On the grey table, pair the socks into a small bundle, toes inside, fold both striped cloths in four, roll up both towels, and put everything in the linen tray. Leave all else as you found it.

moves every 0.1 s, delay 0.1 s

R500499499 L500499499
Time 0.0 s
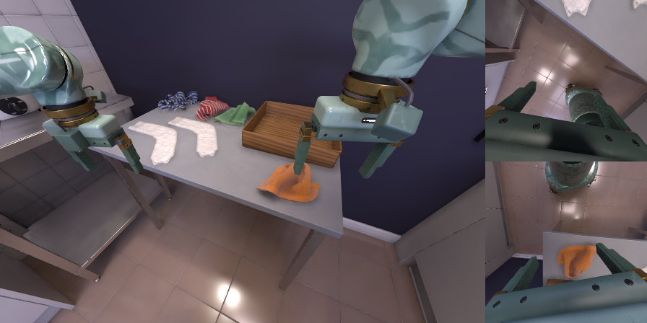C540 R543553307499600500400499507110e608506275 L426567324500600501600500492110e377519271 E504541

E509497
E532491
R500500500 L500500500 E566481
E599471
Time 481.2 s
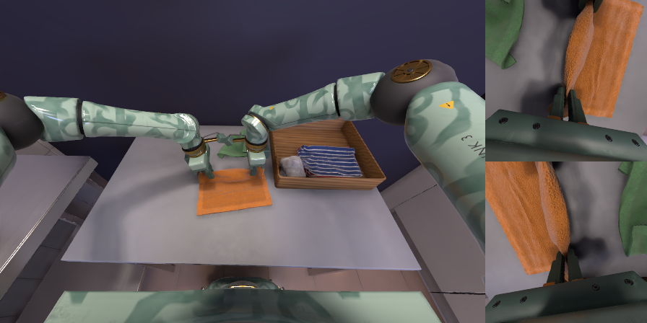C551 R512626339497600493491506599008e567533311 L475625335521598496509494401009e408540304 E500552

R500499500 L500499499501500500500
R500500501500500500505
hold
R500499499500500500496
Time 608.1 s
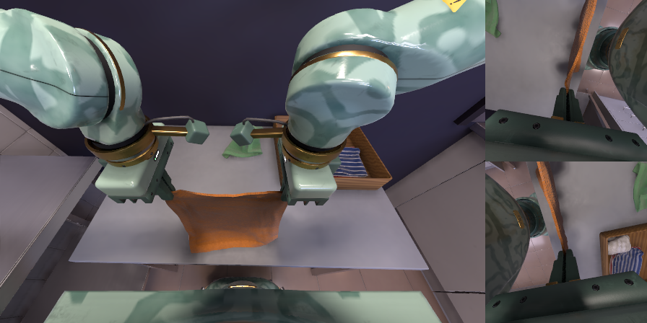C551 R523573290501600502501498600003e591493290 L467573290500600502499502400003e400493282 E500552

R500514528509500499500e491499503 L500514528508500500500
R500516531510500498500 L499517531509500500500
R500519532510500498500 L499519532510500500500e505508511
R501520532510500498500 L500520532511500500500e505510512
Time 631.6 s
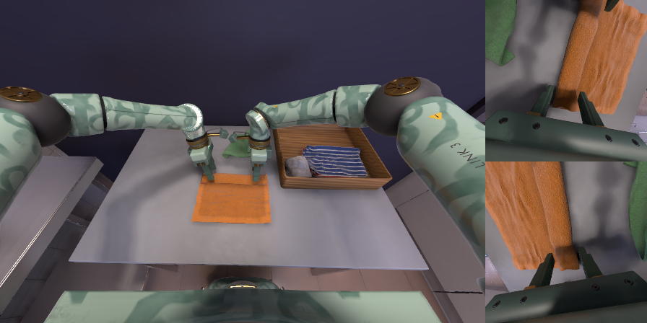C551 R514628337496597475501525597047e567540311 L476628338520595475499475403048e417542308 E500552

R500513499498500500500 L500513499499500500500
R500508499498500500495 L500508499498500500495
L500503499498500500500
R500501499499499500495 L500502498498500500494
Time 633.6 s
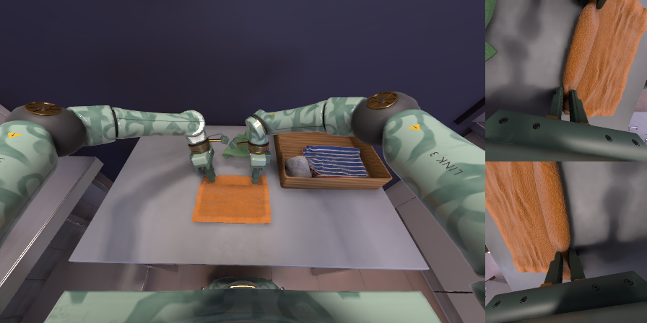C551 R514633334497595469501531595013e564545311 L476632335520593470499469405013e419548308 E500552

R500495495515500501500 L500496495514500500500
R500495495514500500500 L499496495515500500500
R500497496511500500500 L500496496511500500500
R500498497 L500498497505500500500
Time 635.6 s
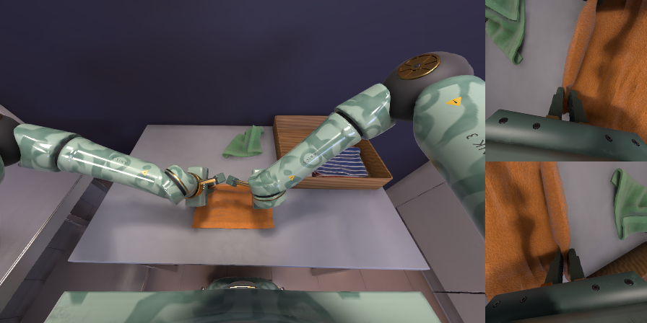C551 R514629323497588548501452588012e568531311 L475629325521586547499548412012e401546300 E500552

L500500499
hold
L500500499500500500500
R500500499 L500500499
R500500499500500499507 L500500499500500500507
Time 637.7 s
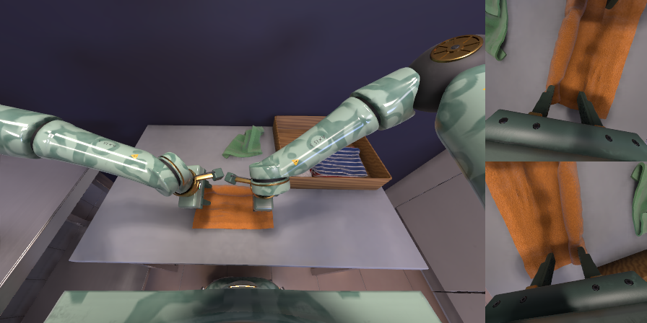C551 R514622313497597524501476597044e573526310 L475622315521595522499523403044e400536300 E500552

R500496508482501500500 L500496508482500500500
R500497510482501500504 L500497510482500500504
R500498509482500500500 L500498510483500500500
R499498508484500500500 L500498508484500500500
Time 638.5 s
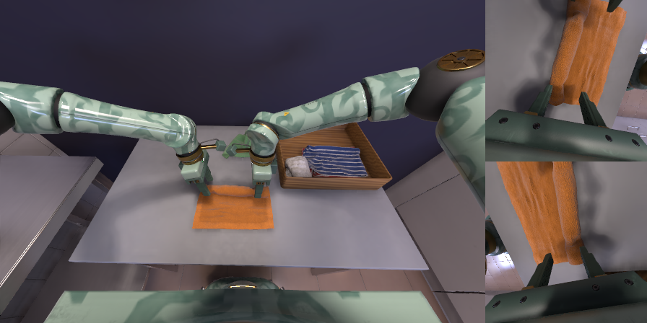C551 R514620318496598482501518598052e577531309 L475619320521596483499483402052e406533303 E500552

R500505504494500499500 L499505504494500500500
R500511508489500499503 L499511508488500500503
R500515508486500500500 L500515509486500500500
R500514507487500500500 L500515507487500500500
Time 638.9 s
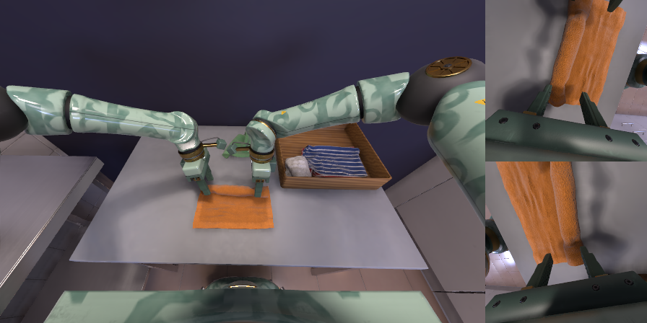C551 R514622320497597475501525597055e575534310 L475621322520595475499474403055e408536305 E500552

R500513503490500500500 L500514503490500500500
R500513500493500500500 L500513500493500500500
R500512499495500501500 L500511499495500500500
R500510499496500500493 L500509499496499500493
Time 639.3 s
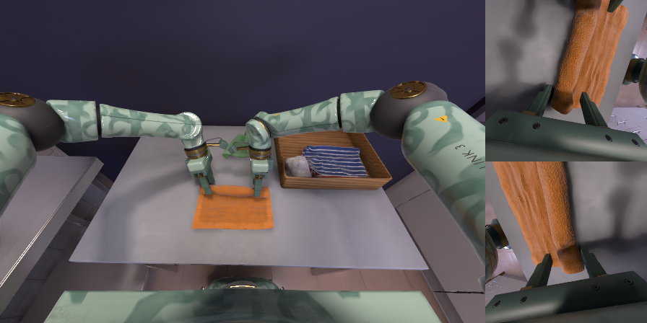C551 R514628322496591460501541591055e570542311 L475628324520589460499459409055e414544307 E500552

R500506499 L501506499
R500503499499500500488 L500504499499500500493
R500502499499500500500 L500503498
R500502498499500500490 L500502497499500501493
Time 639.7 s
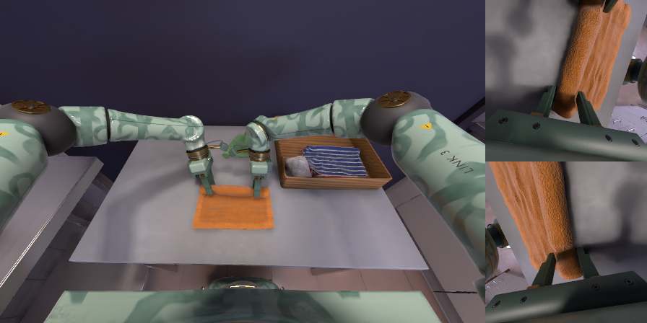C551 R514631322496590456501544590041e568545311 L476631324521588456499456410041e416547307 E500552

R500501497499500500490 L500503496
R500501496499500500495 L500502496499500500490
R500501496 L500502495499500500490
R500500497499500500492 L500500497499500500495
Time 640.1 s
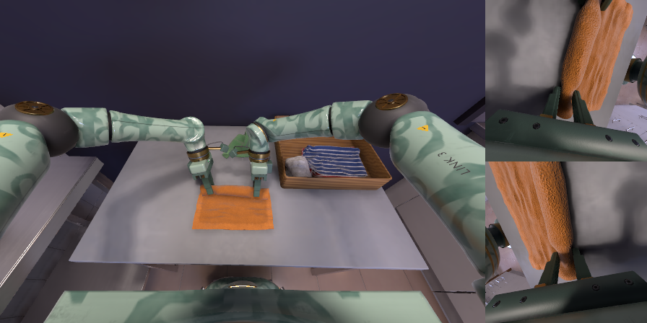C551 R514632321496589454501546589026e568546311 L475632323520587455499455411024e416548307 E500552

R500500498 L500501497
R500500498 L500501497499500500500e497507498
R500500498
hold
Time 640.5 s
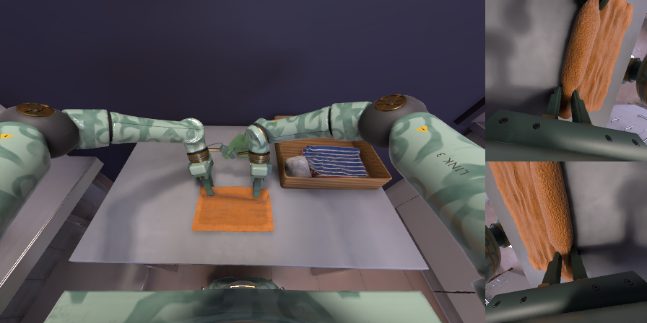C551 R514632320496588453501547588018e568547311 L475632322520587454499453411020e415549307 E500552

hold
R500499499506500500500 L500500498506500500500
R500498498513500500500 L500499497512500500500
R500497496516500500500 L500497496516500500500
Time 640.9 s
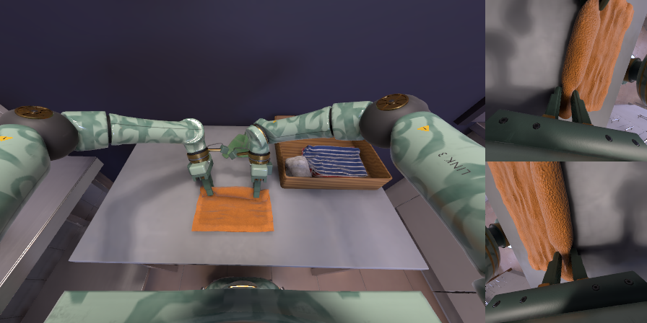C551 R514632319496590456501544590018e569546310 L475632321520588457499456410020e414549306 E500552

R501497496516500500500 L500496497516500500500
R501497496515500500500 L500497497516500500500
R500497497516500500500e503482500 L500497497516500500500
R500497496518500500500 L500497496517500500500
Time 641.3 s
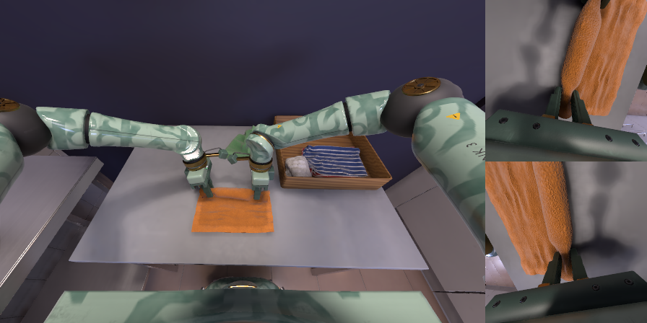C551 R514631318497597478501522598018e574539310 L475631320520596478499478402020e408544304 E500552

R500497494519500500500 L499497495519500500500
R500497494519500500500 L500497494520501500500
R500498494520500500500 L500498493520501500500
R501499493520500500500 L500499494520500500500
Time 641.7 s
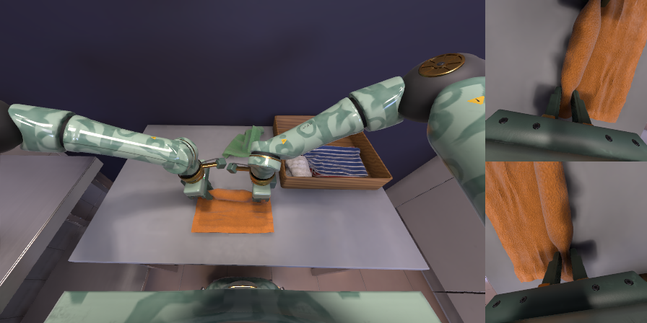C551 R514630316497600505501495600018e573531310 L475630318520598504499505400020e403540302 E500552

R500499493519500500500 L500499494520500500500
R500499494519500500500 L500500493519500500500
R500499495518500500500 L501499494518500499500
R499500497511500500500 L501499497512500499500
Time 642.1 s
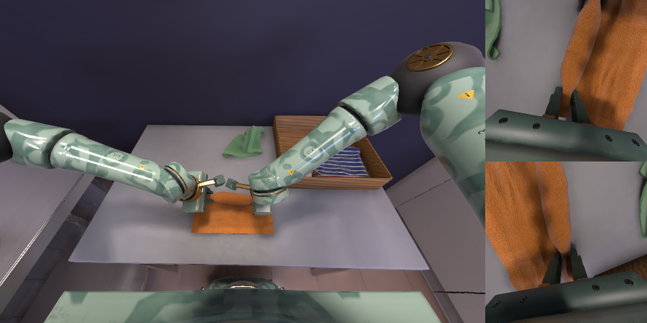C551 R514629314497594533501467594018e567529310 L475629315520593532499533405019e400545300 E500552

R499500499
hold
hold
hold
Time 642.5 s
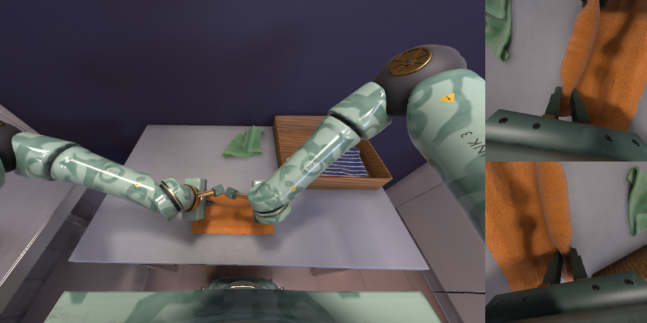C551 R514629313497591542501458591018e564529311 L475629314521589541499542409019e399548299 E500552

R500499497498500500500 L500499498498500500500
R500499495497500500510 L500499495496500500509
R500500494497500500500 L500499494496500500500
R500500494496500500515 L500500493496500500511
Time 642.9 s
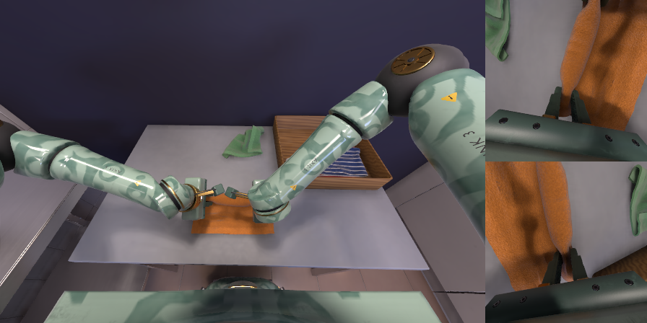C551 R514629312497592540501460592023e564529311 L475629314521590539499540408027e399548299 E500552

R500500492493500500500 L500501492493500500500e503490503
R500500490490500500517 L500501490490500500518e503488503
R500501489490500500500 L500500490491500500500e503491502
R500501489492500500519 L500500489492500500518e501496501
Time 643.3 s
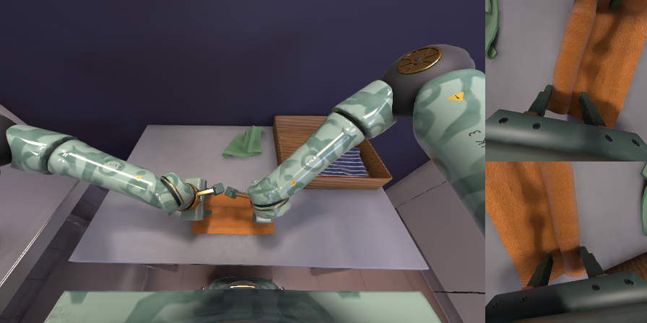C551 R514630309497595531501469595055e566529311 L475630310521593530499531405056e400545300 E500552

R500500489494500500500 L500500489494500500500
R500500490496500500518 L500501490496500500518
R500501493500500500500 L500501494499500500500
R500502497502500500500 L500502497502500500500
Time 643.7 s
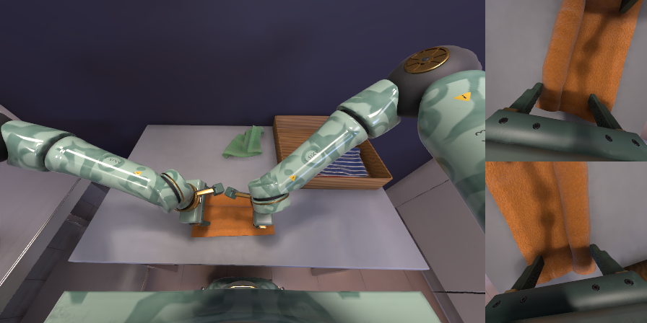C551 R514630304497598522501478598092e568530310 L475630306521595521499522402092e400543300 E500552

R500501498503500500500 L500501497503500500500
R500500496503500500492 L500501496503500500493
R500500495503500500500 L500502495503500500500
R500501496502500500493 L499501496503500500493
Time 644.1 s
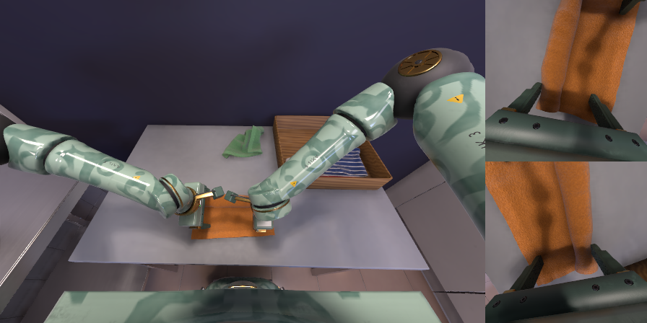C551 R514630303497597525501475597084e567530311 L475630305521595524499525403084e400545300 E500552

R500501496502500500500 L500501495503500500500
R500500495503500500493 L500501495503500500493
R500500495504500500500e491499500 L500501495503500500500
R500500495503500500493e492499500 L500501495504500500493
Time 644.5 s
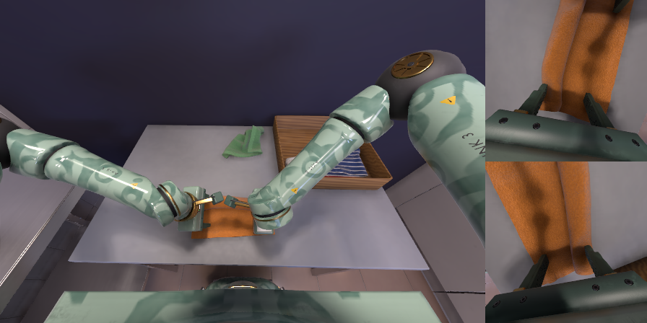C551 R514631301497596528501472596070e565531311 L475630303521594528499528404070e400547299 E500552

R500500495e494500500 L500501494502500500500
R500499494500500500496 L500500494500500501496
R500499493499500500500 L500500494498500501500
R500499493498500500496 L500499493498500500496
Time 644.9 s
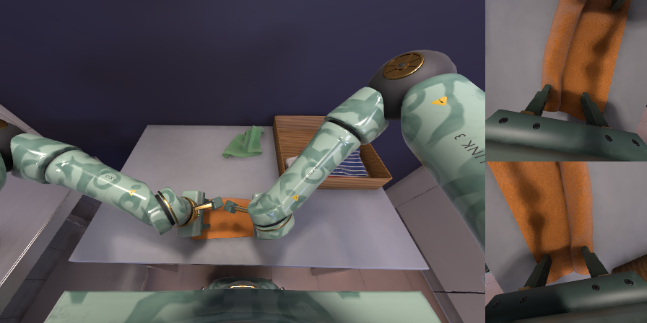C551 R514631299497595531501469595058e562531311 L475630301521593530499531405058e400548299 E500552

R500498493498500500500 L500498493498500500500
R500498494498500500496 L500498493498500500496
R501499496
R501499497 L500499498
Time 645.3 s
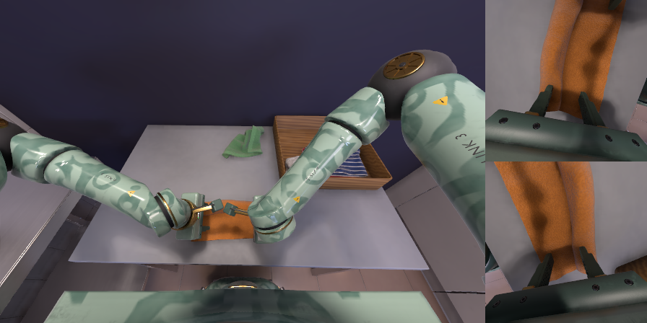C551 R514630296497596528501472596051e562531311 L475630298521594527499528404050e400548299 E500552

hold
hold
hold
R500491504493500500500 L499491503493500500500
